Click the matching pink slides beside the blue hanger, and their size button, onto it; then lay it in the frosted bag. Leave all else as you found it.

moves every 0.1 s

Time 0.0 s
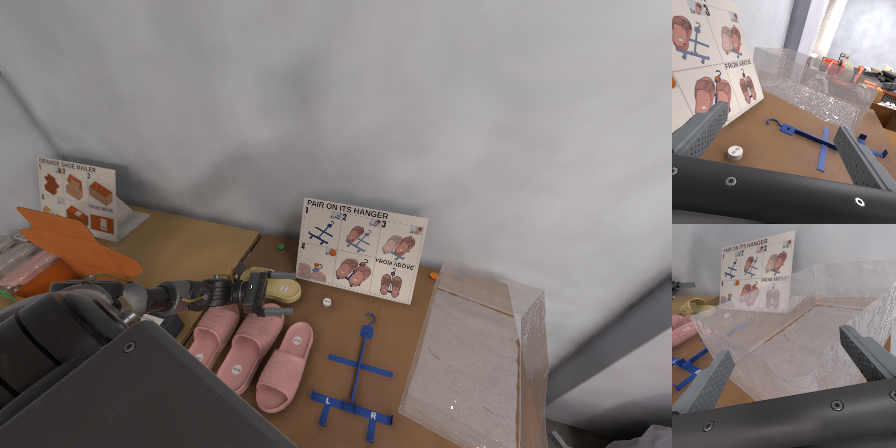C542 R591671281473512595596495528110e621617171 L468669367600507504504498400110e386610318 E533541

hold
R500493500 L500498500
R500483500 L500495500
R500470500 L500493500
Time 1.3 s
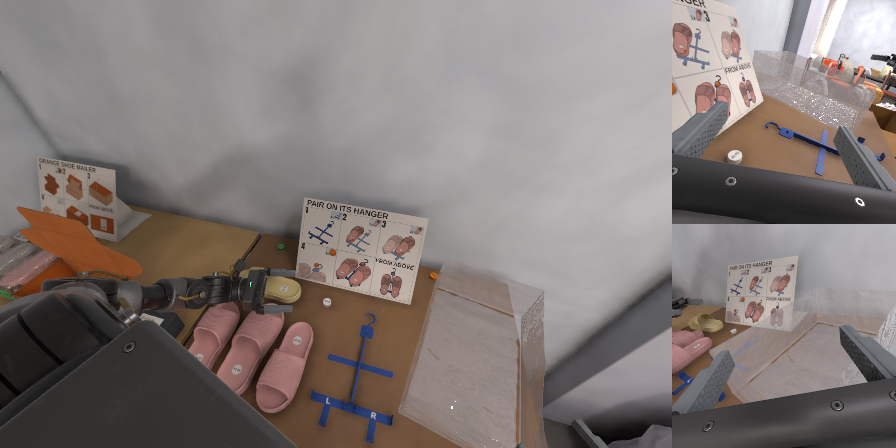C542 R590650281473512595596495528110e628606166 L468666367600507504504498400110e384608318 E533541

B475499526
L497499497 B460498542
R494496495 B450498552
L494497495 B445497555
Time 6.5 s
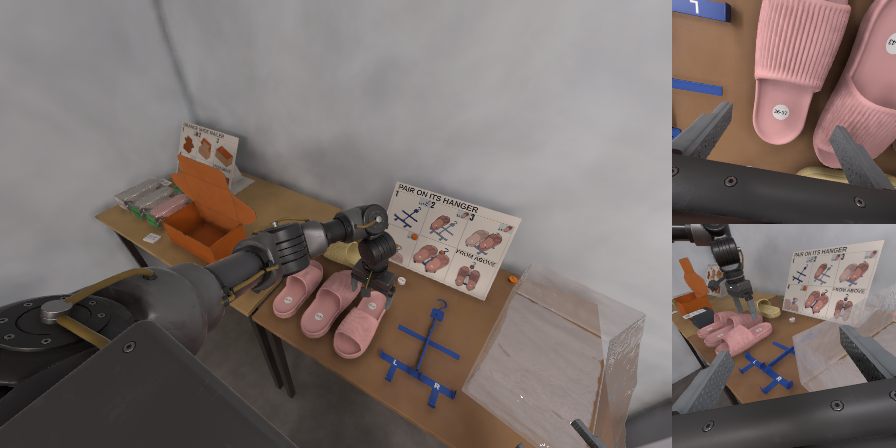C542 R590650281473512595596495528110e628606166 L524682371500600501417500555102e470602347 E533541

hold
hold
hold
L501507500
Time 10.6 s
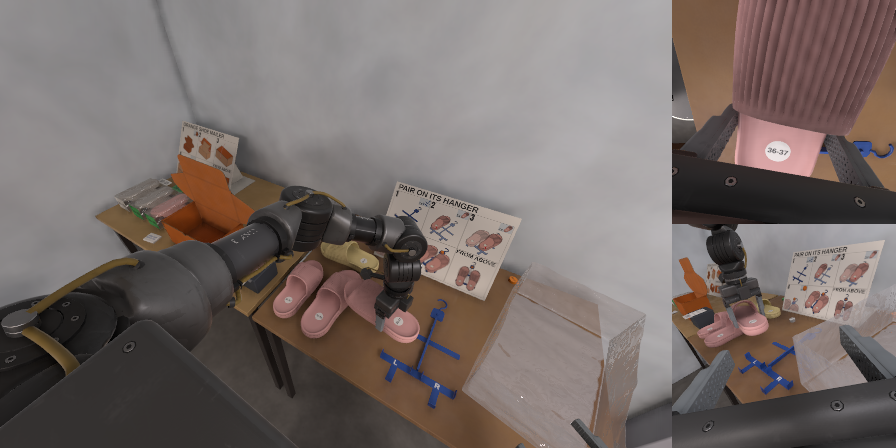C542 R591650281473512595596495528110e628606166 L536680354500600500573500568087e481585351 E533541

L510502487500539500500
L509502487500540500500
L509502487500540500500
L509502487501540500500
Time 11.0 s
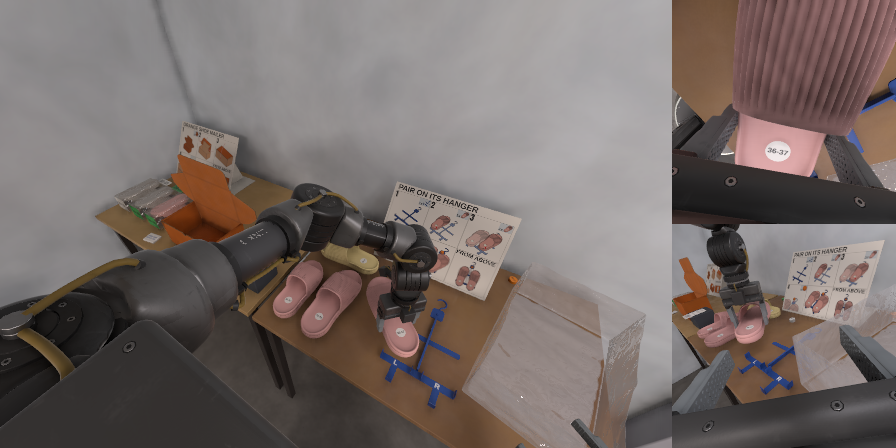C542 R591650281473512595596495528110e628606166 L540682349500600500599500517087e486583349 E533541

L509501487501540500500
L509501487500539500500
L509502487500537500500
L507502490500531500500
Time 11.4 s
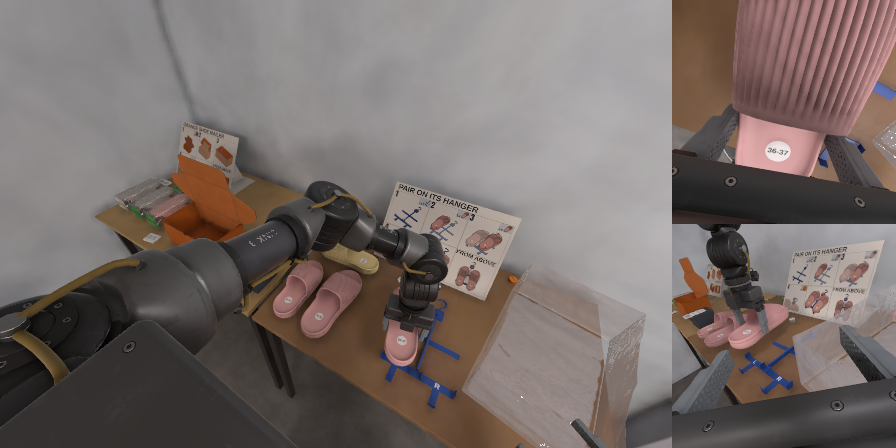C542 R590650281473512595596495528110e628606166 L544683343500600500593500463087e492581347 E533541

L505501492500523500500
L503500496500513499500
hold
L500499500500501500500
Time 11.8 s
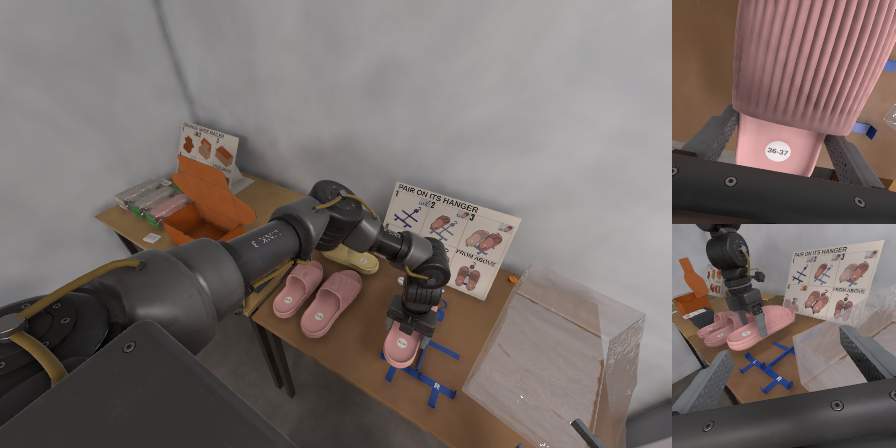C542 R590650281473512595596495528110e628606166 L545683342500600500586500448087e494580346 E533541

hold
hold
L500507500
L499516500
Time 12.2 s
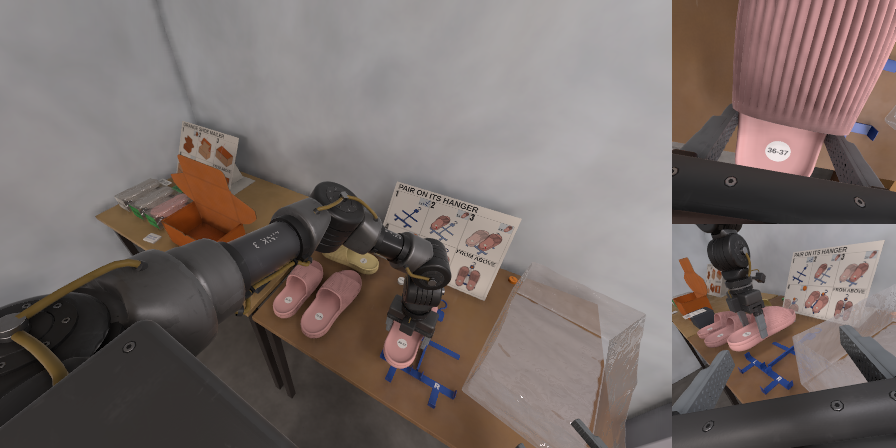C542 R590650281473512595596495528110e628606166 L545685342500600500585500448087e494580346 E533541

L499523499500499500500
L499525500
L500524499
L500521499
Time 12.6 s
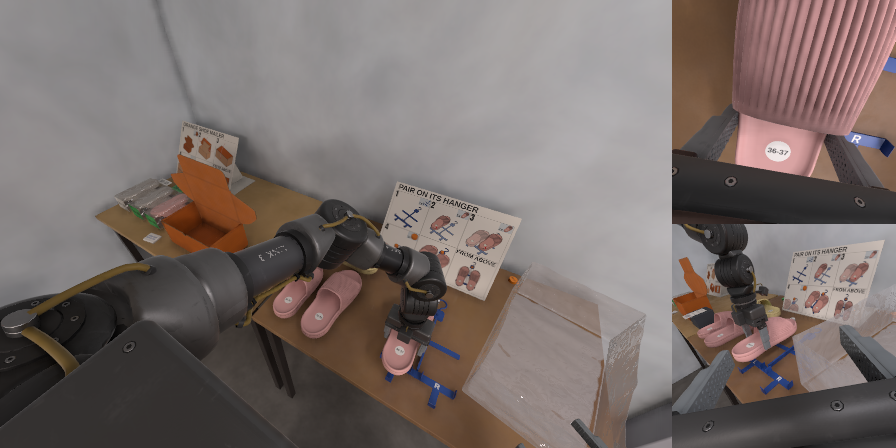C542 R591650281473512595596495528110e628606166 L545695341500600500586500449087e496587342 E533541

L500518500
L500515501
L500514500
L500512500
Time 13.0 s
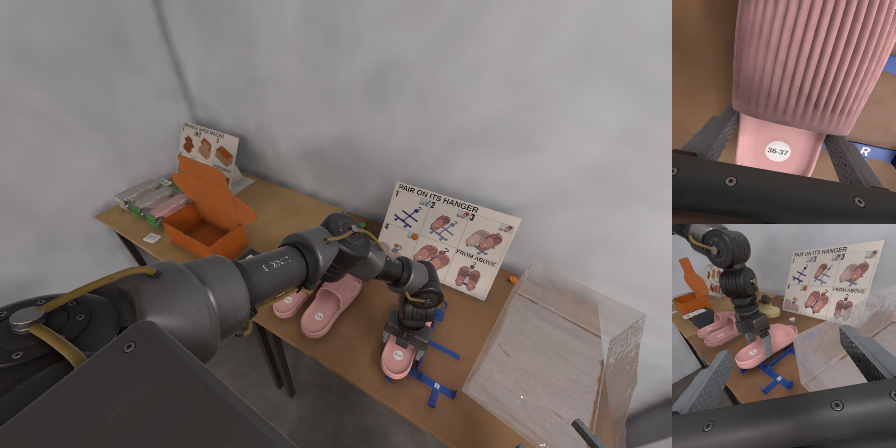C542 R591650281473512595596495528110e628606166 L545701341500600500586500449087e497592338 E533541

L500510500
L500507500
L500504500
hold
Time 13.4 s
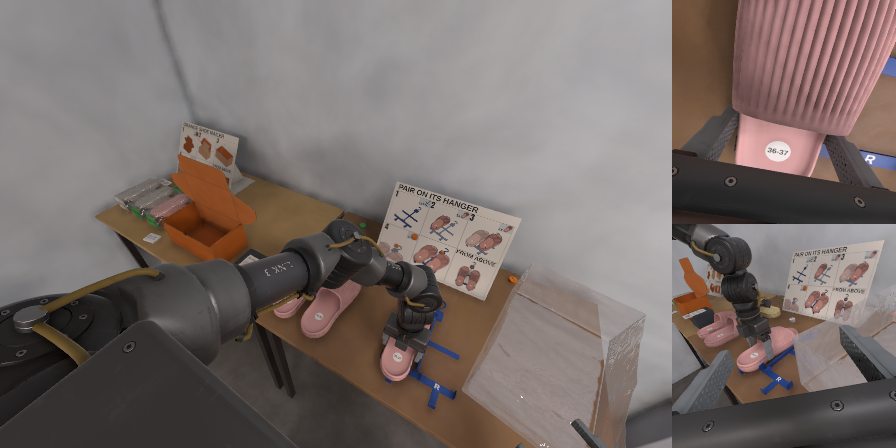C542 R591650281473512595596495528110e628606166 L545704342500600500586500449087e498595337 E533541

hold
L500505499
L500509499
L499513499
L499516500
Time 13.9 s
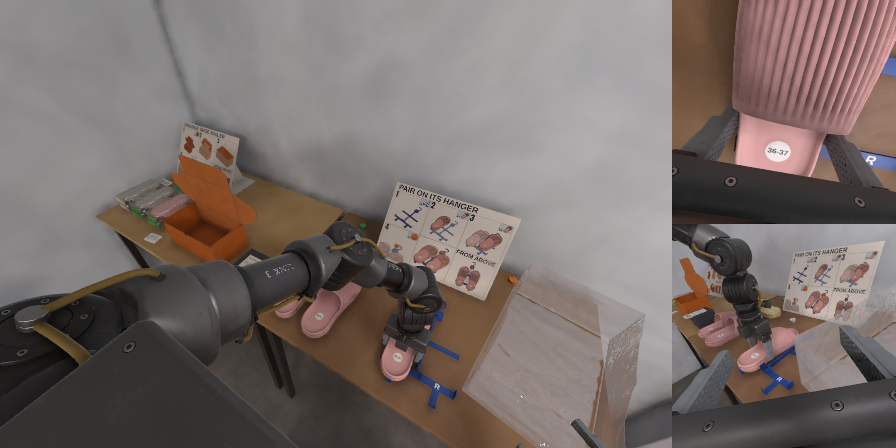C542 R591650281473512595596495528110e629606167 L546704342500600501586500449087e499596337 E533541

L499516500
L499515500499500500500
L499510500
L499504500
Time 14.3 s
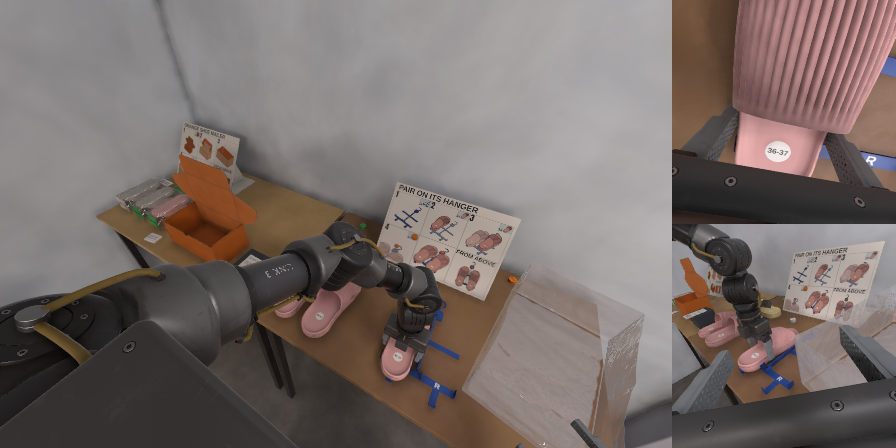C542 R591650281473512595596495528110e629606167 L545704343500600502586500449087e499595337 E533541

L500497500
L500492500
L500491499
L499494499
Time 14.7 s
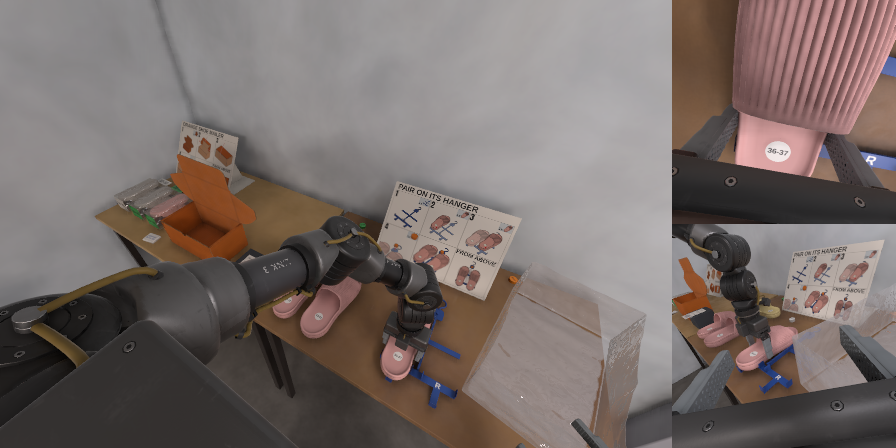C542 R590650281472512595596495528110e628606165 L545702341500600500586500449087e497593338 E533541

L499498500
hold
hold
hold
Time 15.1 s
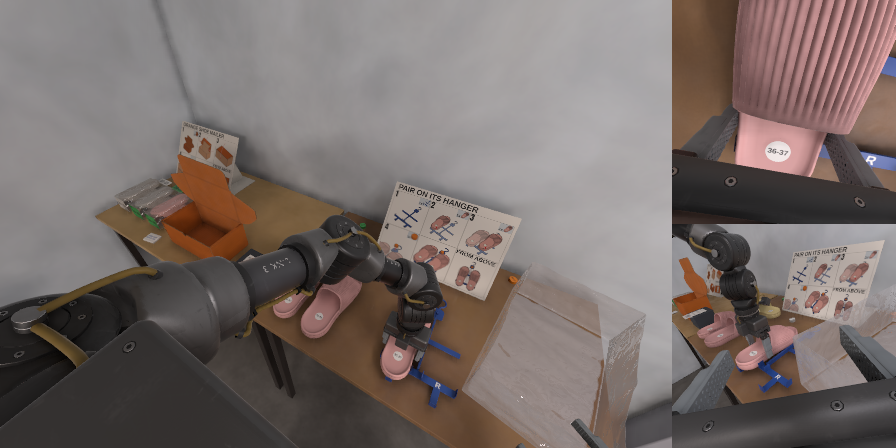C542 R590650281473512595596495528110e628606166 L545702341500600500586500449087e497593338 E533541

hold
L500501500
L500504500
L500506500
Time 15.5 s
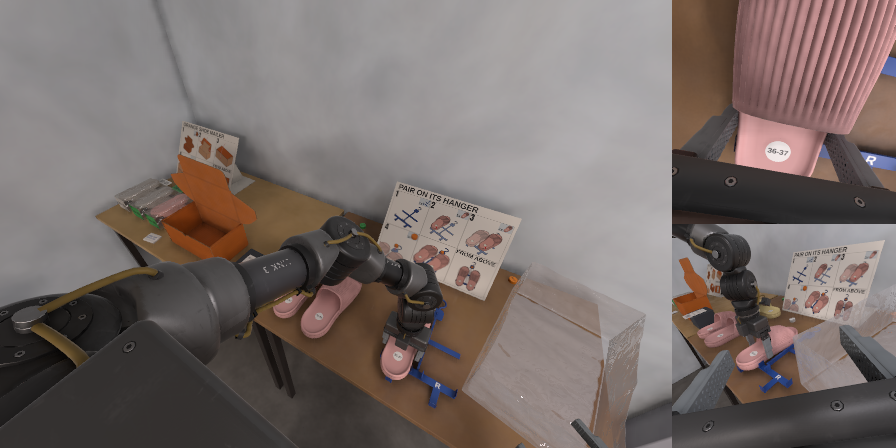C542 R591650281473512595596495528110e628606166 L545703342500600500586500449087e498594338 E533541

L500505500500500500510
L500503500500500500504
hold
hold
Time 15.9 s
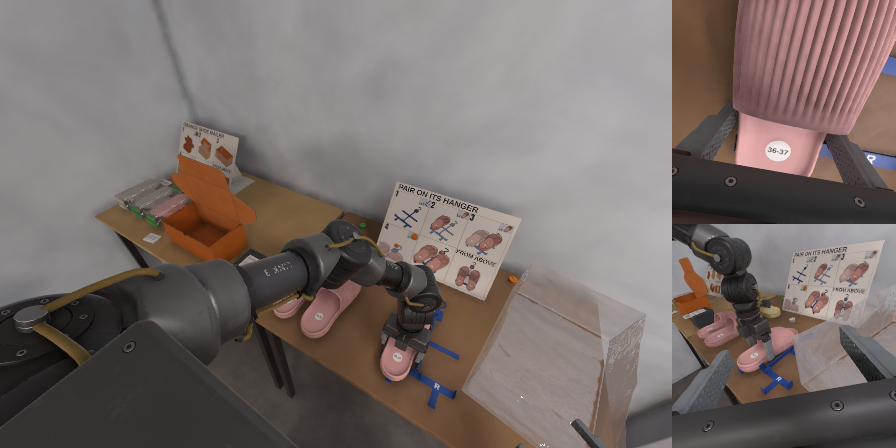C542 R590650281473512595596495528110e628606166 L545704342500600500586500449091e498595337 E533541

hold
hold
hold
R508496508498502500500 L500490500
R517491517495504501500 L499479500
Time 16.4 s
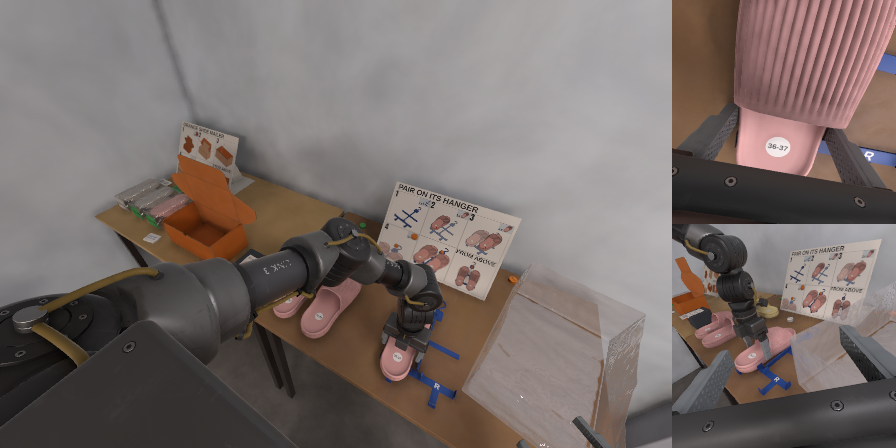C542 R593649283474514596596496526110e629605166 L545701342500600500586500449091e497594338 E533541

R526485529492506502500 L499468501e494475517
R530483536489508502500 L496463502501499499500
R533479542488510502500 L489464506503499499500
R533477543487512502500 L480470511504500498511
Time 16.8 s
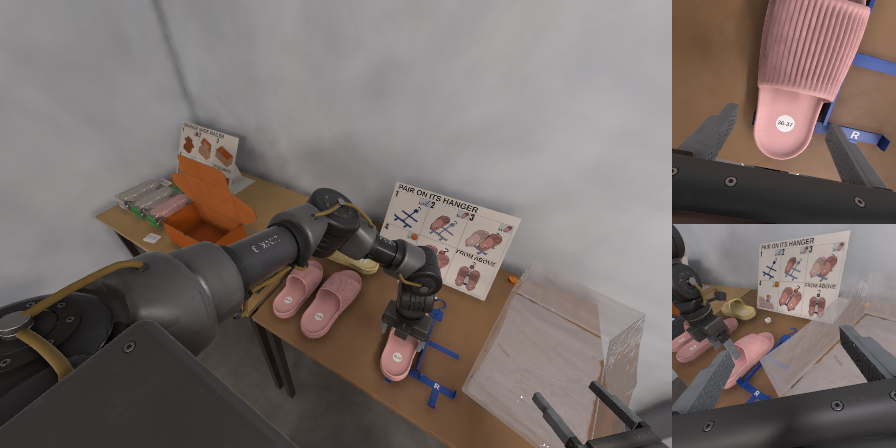C542 R605642298485527595599502515110e633602174 L542687343501600503586501450091e492584346 E533541

R531474543487514502500 L470478516507500496500
R528472542486516502500 L461485521509499495500
R524469540486519501500 L453494526511499494500
R521465537487521501500 L450498531513499493500e445494519
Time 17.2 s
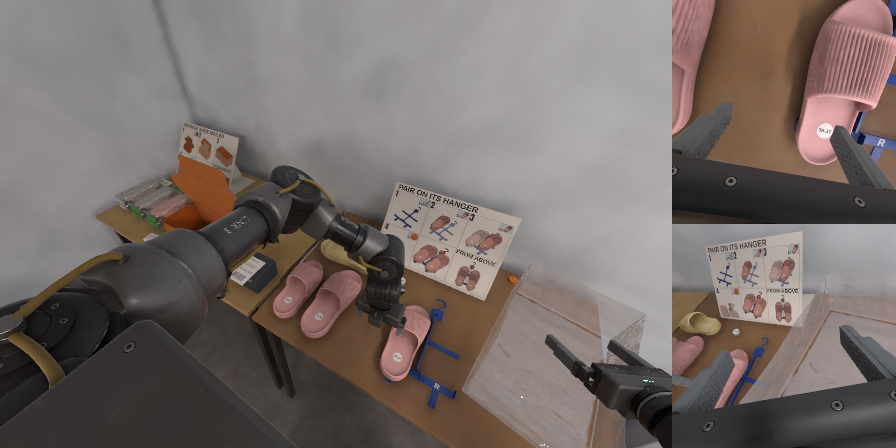C542 R617630315507545589599506490110e639599191 L525682352509598517587501450102e474578356 E533541

R517464531489522500500 L453500531513499493500e446495515
R514466525490522500500e509465569 L458500531512499493500e449497510
R511469518491521500500e505455573 L459500532511500493500
R510470512493519499500e498453571 L456500536512500493500
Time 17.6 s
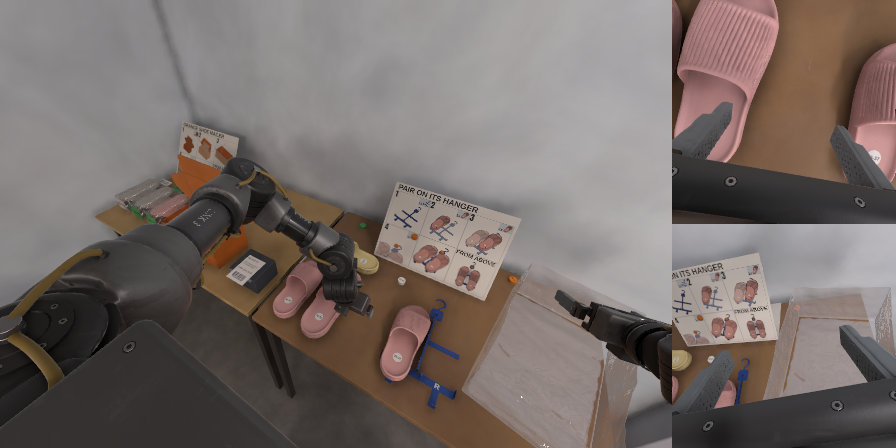C542 R622616325531555577592503461110e642586218 L507682366518592534587501451102e452576360 E533541

R507477506495515498500e493463558 L452500538513499493500e430506497
R504487502497509498500 L448500537514499493500e426509491
L446499533514499492500e423511483
L445499526513500492500e426511477
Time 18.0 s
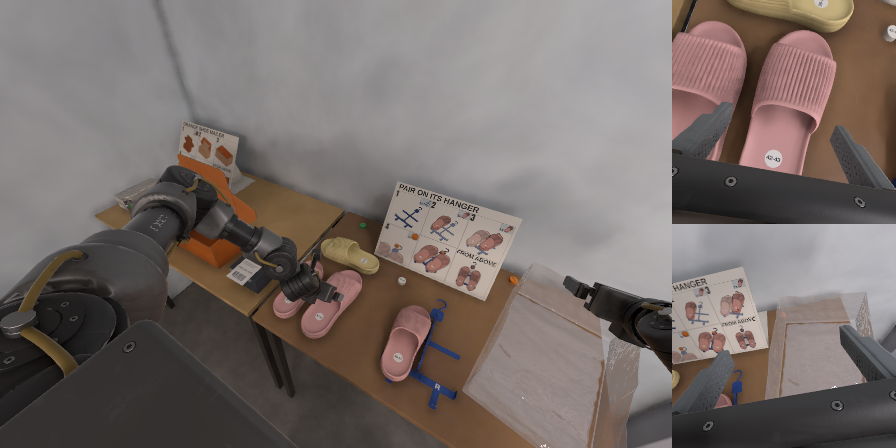C542 R624611326541557572587500451110e641576232 L487682380527582551588501453102e424579357 E533541

R502503498499500501500 L444500519513500492500e432512472
R501502499 L444501513514500492500e442513470
L447501509513500492500e454513471
L456501504511500493500
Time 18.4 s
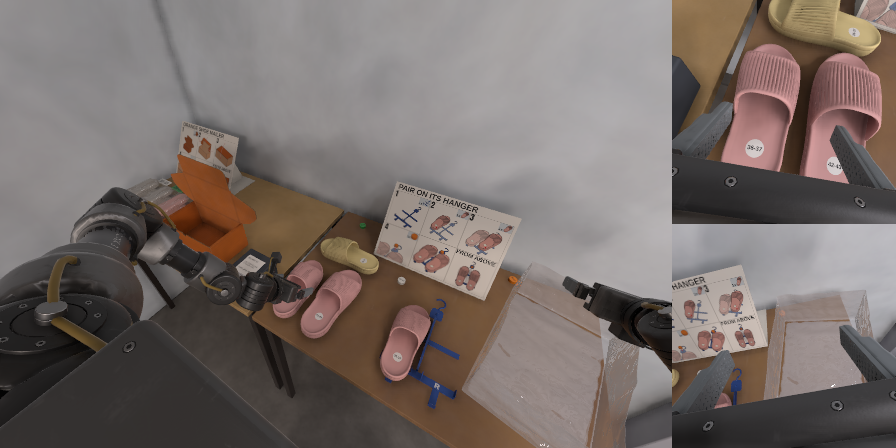C542 R624611326540557571587500451110e641576233 L464682385534569564588500453102e399584346 E533541

L470501500508500495500
R501501499 L487501498
L498500499502500499500
L502500500
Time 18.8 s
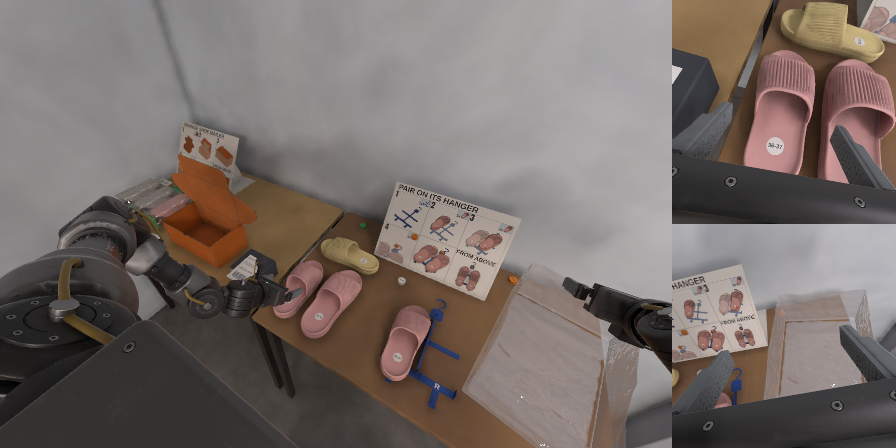C542 R624611326540557571587500451110e640576233 L458682385536564568588500453102e394586342 E533541

hold
hold
hold
hold
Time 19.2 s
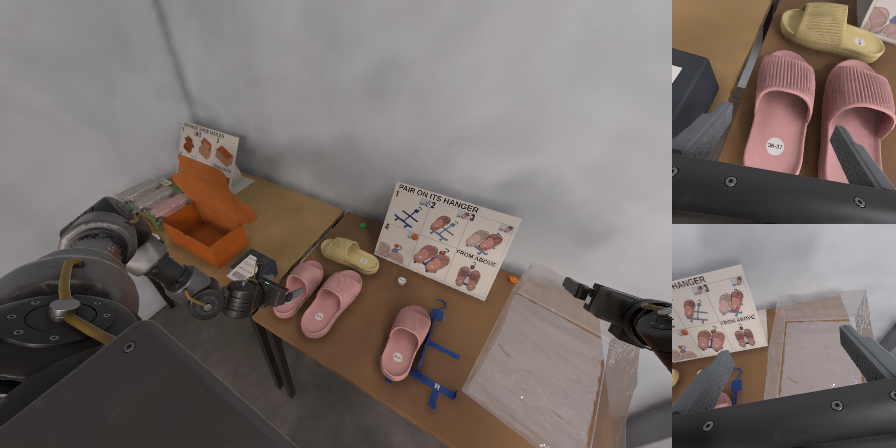C542 R624611326540557571587500451110e641576233 L458683385536564568588500453102e395586342 E533541

R500499499
hold
R499500500
hold
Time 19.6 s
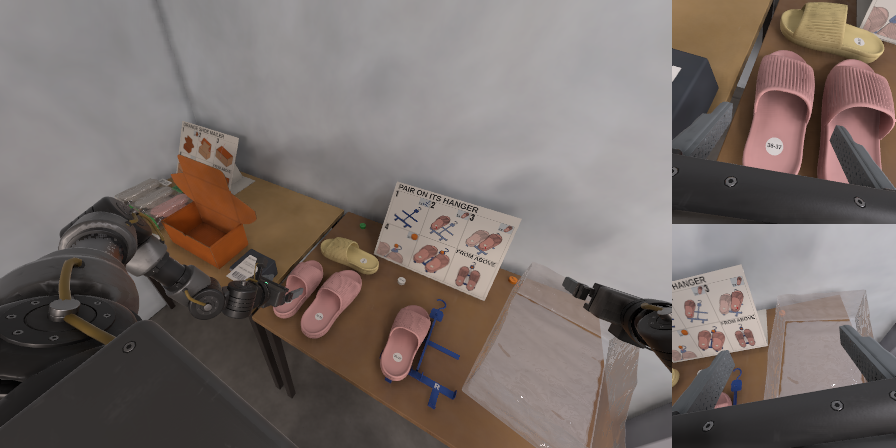C542 R623611326540557571587500451110e640576233 L458683385536564568588500453102e395586342 E533541

hold
L501508502
L503516503
L504524505
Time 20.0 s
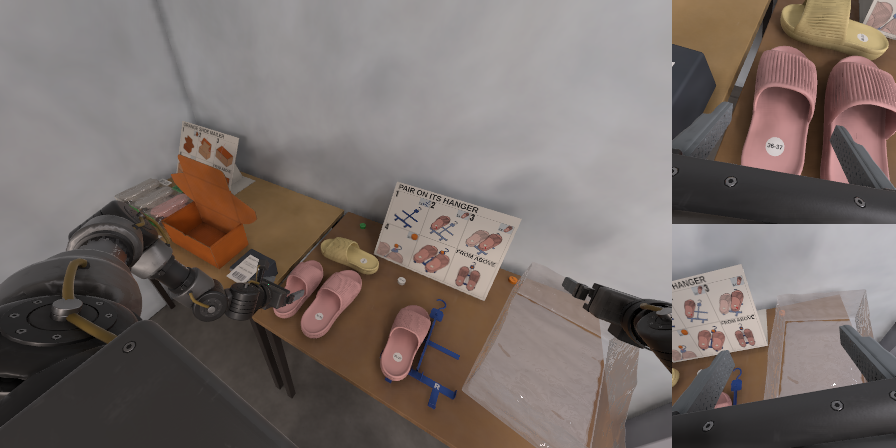C542 R623611326540557571587500451110e640576233 L459687386536564568588500453102e397588342 E533541

L505528506500501500500
L504529506
L504527505
L503524505
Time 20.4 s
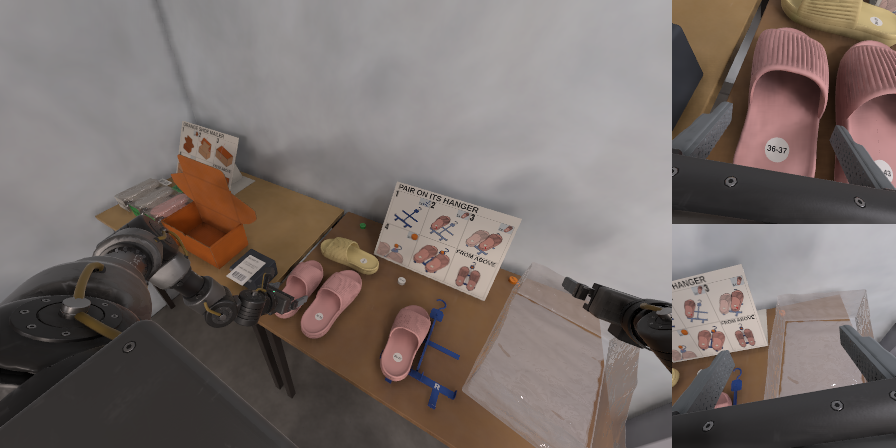C542 R623611326540557571587500451110e640576233 L461699388537564567588500452102e404597342 E533541

L503521504
L502516503
L501512502
L500506501
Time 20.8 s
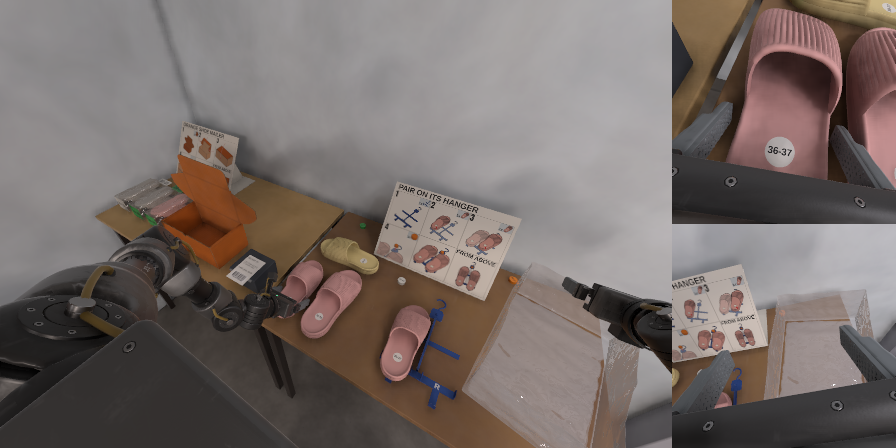C542 R623611326540557571587500451110e640576233 L461705390537564567588500452102e408603341 E533541

L500502500
hold
L500500500500500500468
hold
hold
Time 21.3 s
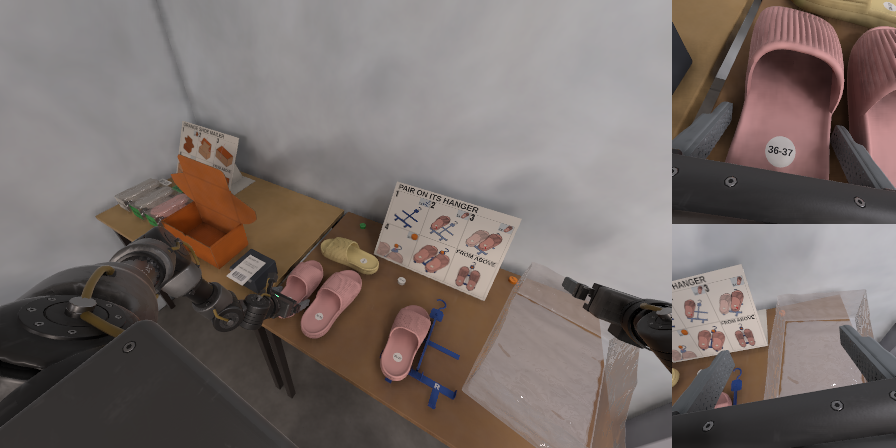C542 R623611326540557571587500451110e640576233 L461705390537564567588500452100e409603341 E533541

hold
hold
hold
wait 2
L500490500
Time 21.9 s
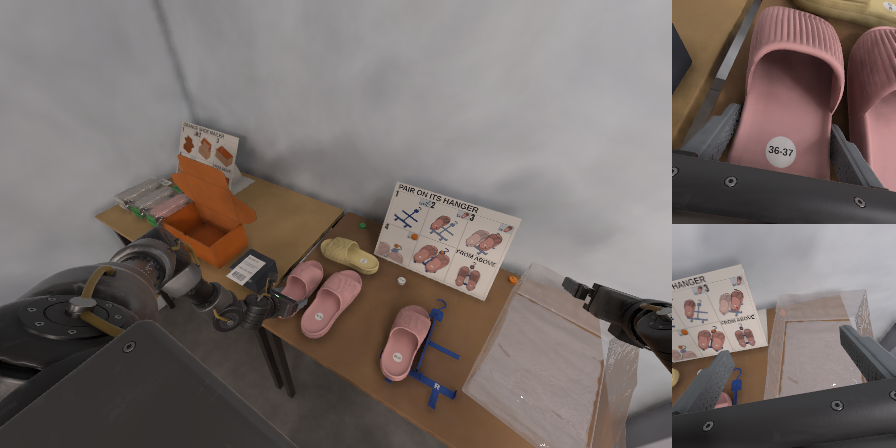C542 R623611326540557571587500451110e640576233 L461705390537564567588500452087e409603341 E533541

L501479500e492482507
L506467501500500500500
L513462500
L522460501
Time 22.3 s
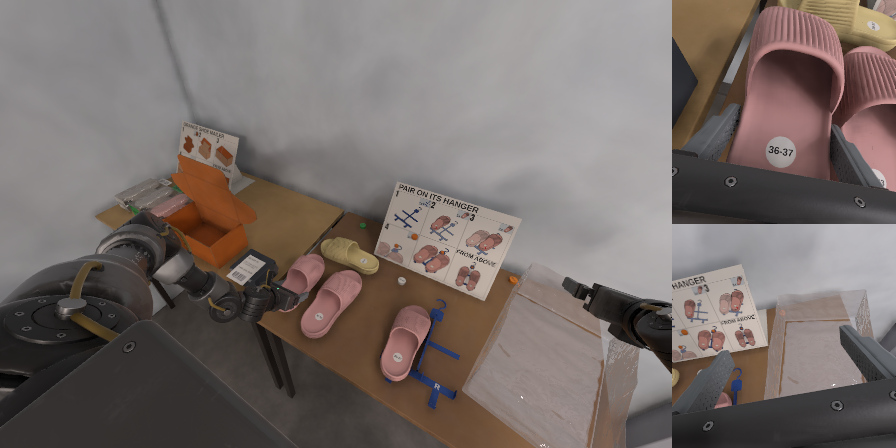C542 R623611326540557571587500451110e640576233 L464694389536565567588500453087e404594344 E533541

L532462502
L542468501
R501500500 L549474500500501500500
L555481498e530499514
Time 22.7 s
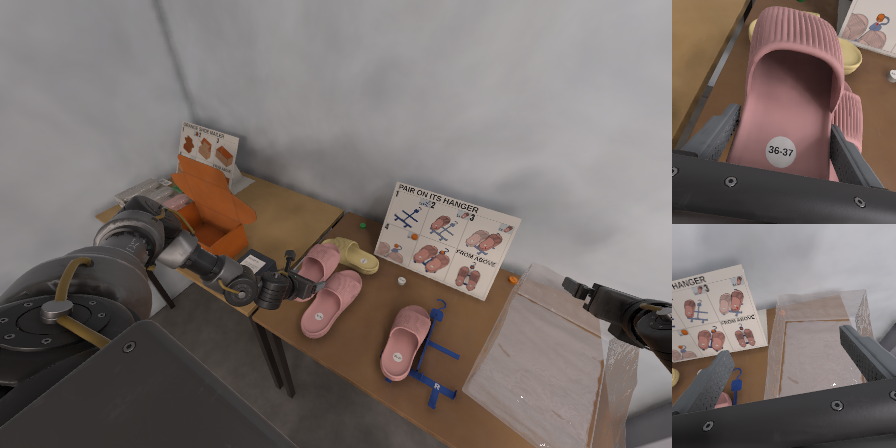C542 R623611326540557571587500451110e640576233 L480680390536565567588500452087e407589348 E533541

L559486496e539503515
L560491491
L559494487
L558495482500501500500
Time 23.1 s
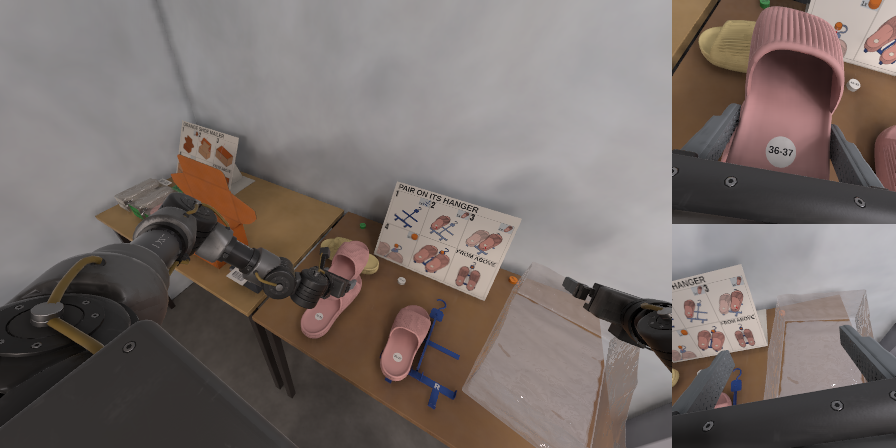C542 R624611326540557571587500451110e640576233 L504676387537565567588500452087e424592353 E533541

L556496479
L555496474
L553496470
L552495466500501499500
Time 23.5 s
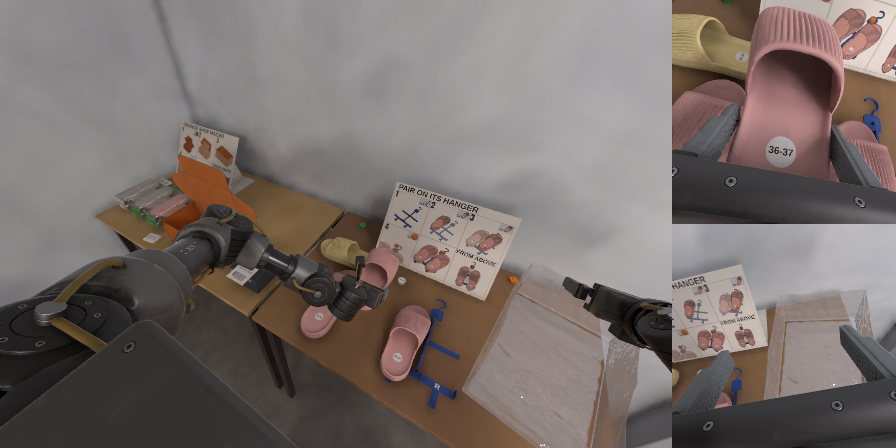C542 R624611326540557571587500451110e640576233 L527675377537565567587500451087e441599352 E533541

L550495464
L546496461
L545495457501501500500
L541495455
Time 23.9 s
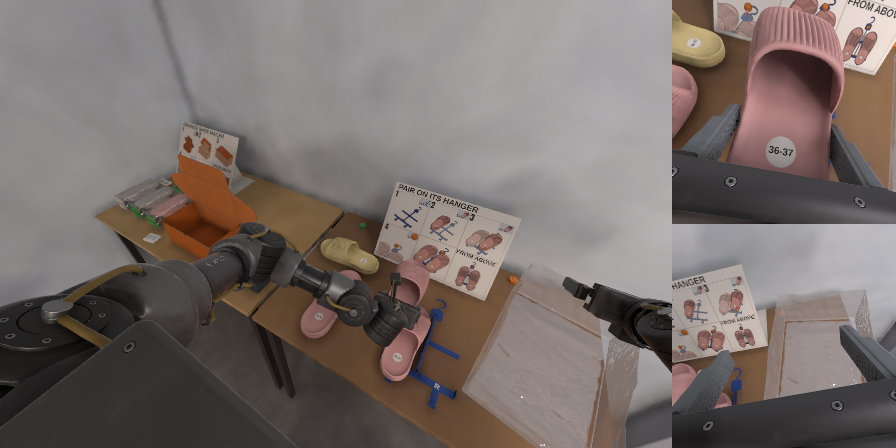C542 R624611326540557571587500451110e640576233 L547673361538564566587500450087e458606347 E533541

L540495453
L537495452
L533496451500501500500
L528501455
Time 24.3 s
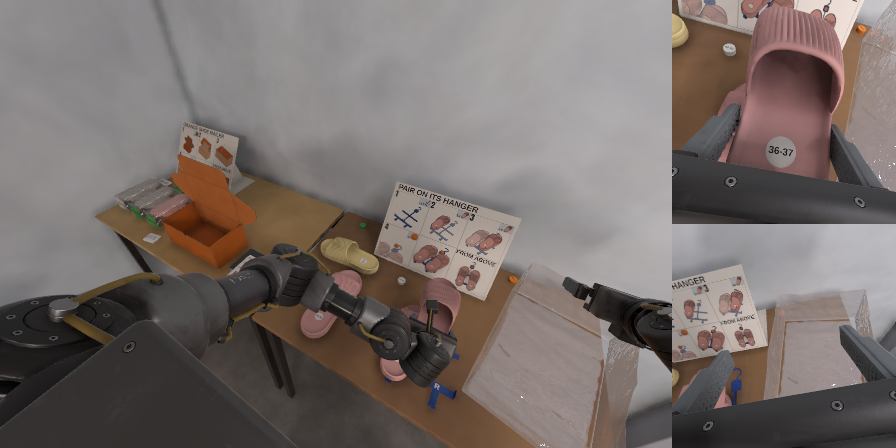C542 R623611326540557571587500451110e640576233 L562671341538564566586500450087e475613338 E533541

L523507460
L517515469
L512521477
L507524487500501500500
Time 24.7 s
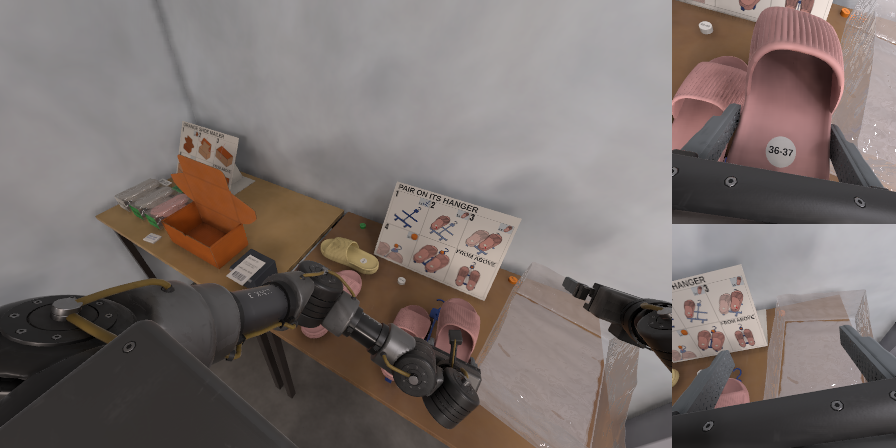C542 R624611326540557571587500451110e640576233 L570677328539564566586500449087e486616329 E533541

L502521496
L499513500
L499505500
hold
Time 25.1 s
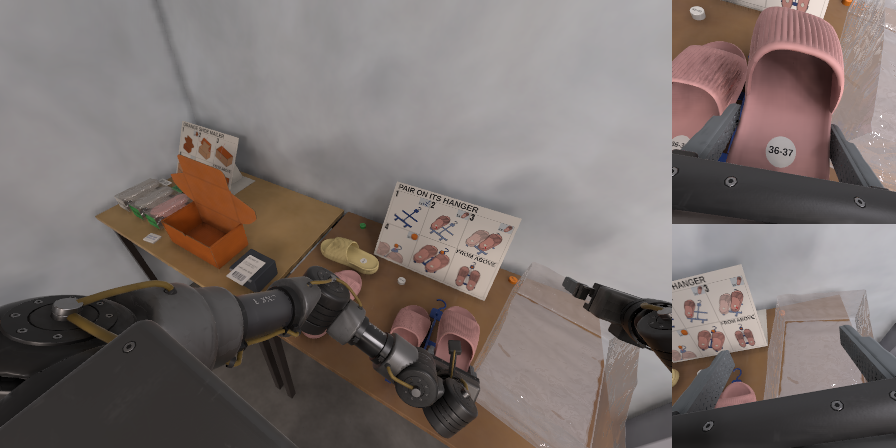C542 R624611326540557571587500451110e640576233 L571683326539564566586500449087e488616327 E533541

hold
hold
L499507500
L499515500
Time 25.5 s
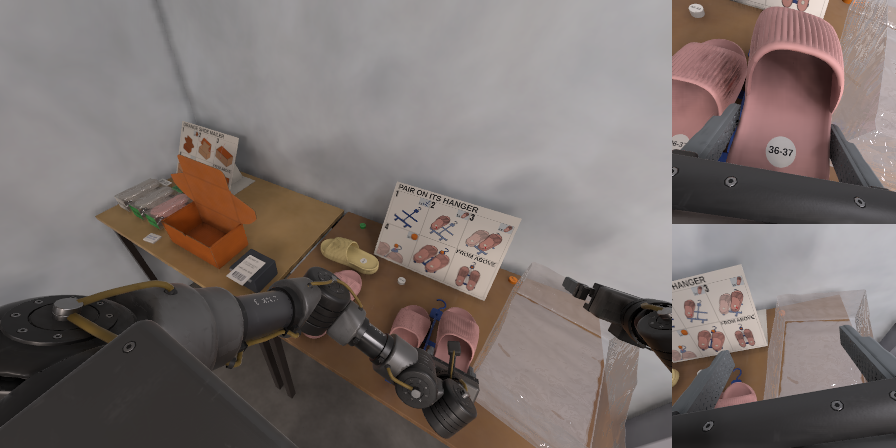C542 R624611326540557571587500451110e640576233 L571685326539564566586500449087e488616326 E533541

L499522500
L499525499
L499524500
L499521500
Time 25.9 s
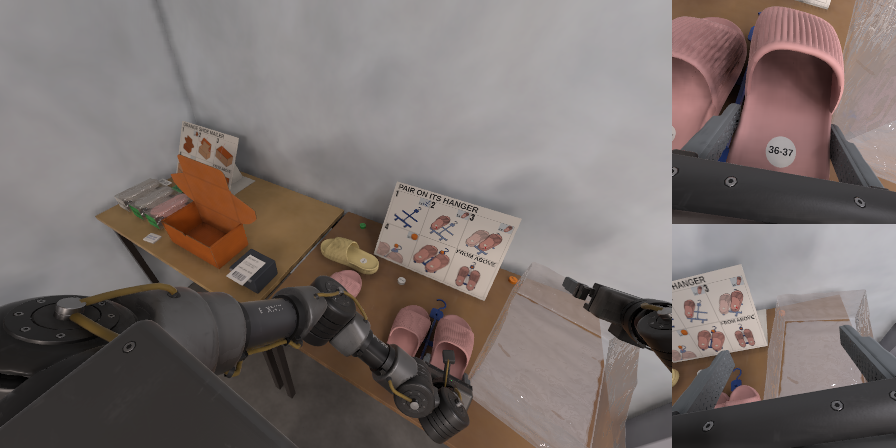C542 R624611326540557571587500451110e640576233 L571695327539564566586500449087e491618322 E533541

L499518500
L499516499500501499500
L500513499
L500512500500500500500
